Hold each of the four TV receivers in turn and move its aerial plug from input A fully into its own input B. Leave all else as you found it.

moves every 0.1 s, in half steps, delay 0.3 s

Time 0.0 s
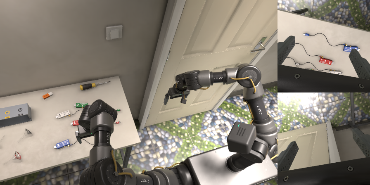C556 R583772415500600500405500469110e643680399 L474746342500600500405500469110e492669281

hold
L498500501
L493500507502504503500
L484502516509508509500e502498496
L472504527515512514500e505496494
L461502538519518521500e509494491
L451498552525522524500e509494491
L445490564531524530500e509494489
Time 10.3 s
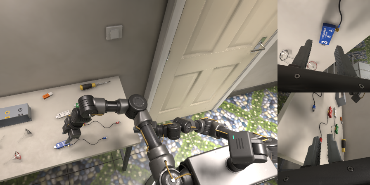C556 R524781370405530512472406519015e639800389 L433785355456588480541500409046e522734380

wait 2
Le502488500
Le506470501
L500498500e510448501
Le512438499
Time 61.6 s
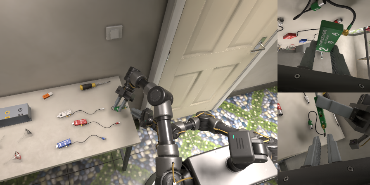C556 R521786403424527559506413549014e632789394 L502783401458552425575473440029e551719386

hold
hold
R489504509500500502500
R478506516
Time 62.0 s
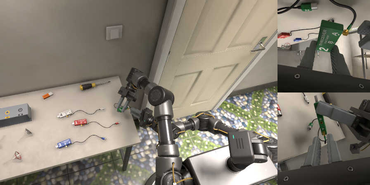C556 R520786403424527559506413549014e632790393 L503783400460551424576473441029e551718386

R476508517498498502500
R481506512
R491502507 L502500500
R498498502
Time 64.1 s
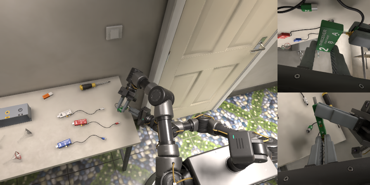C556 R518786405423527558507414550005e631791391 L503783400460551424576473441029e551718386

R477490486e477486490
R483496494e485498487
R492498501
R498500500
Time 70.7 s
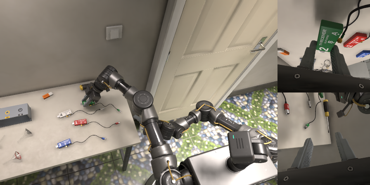C556 R524776394423526558485404524046e629773402 L446789412445580477527491404029e529730383

L494524503506506497500
L500508502
L502502500500500500512
hold
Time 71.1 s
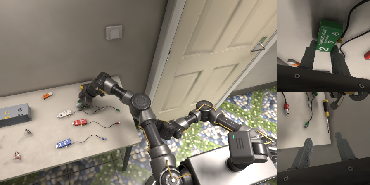C556 R523776394423526558485404524046e629773402 L440797414447585493512499401029e527734383

hold
L500500500
hold
hold
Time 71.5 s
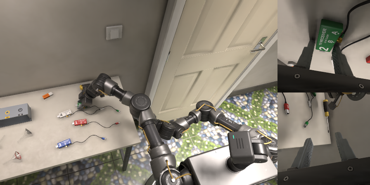C556 R524776394423526558486404524046e629773402 L440799414447585494511500401041e527735383

L500476500
L502448500
L516418500
L532408503
L541416504
L537434504
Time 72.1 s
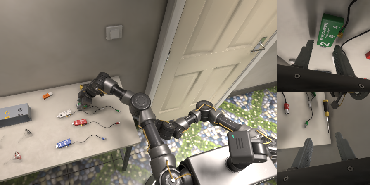C556 R523776394423526558485404524046e629773402 L440792414447585494511500401041e529730383

L522464502
L508486501
hold
hold
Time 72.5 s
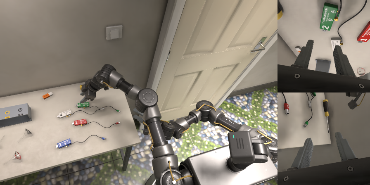C556 R524776394423526558486404524046e629773402 L448777415447585495511500401041e535722384

hold
hold
hold
hold
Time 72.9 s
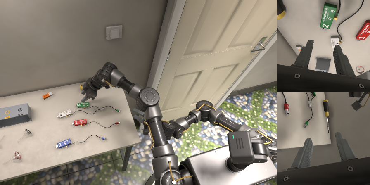C556 R523776394423526558485404524046e629773402 L448776415447585494511500401041e535722384

hold
hold
hold
hold
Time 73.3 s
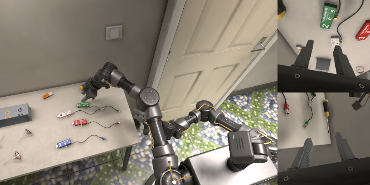C556 R524776394423526558486404524046e629773402 L448776415447585494511500401041e535722384

hold
hold
hold
hold
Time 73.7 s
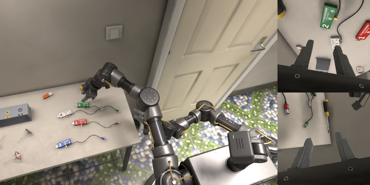C556 R524776394423526558486404524046e629773402 L448776415447585494511500401041e535722384

done
